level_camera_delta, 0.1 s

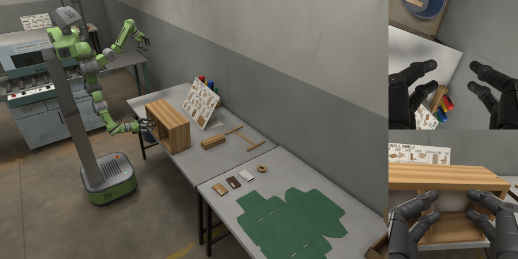R -328 989 1446, 89 16 43, 44 -10 -89, 40, tips 19 -28 146, 18 28 147, -18 28 147, -18 -28 146. L -471 754 2363, 38 87 32, 47 -48 74, 47, tips 18 31 146, 18 -32 146, -18 -32 147, -18 32 147. Base. Camera 1211, -2 59 81, 100 4 0

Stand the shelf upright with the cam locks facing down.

R494537522507495496499t500500500i500500499m500501499r500499500 L500500500t501501500i500500500m500500500r500500500 B500500500
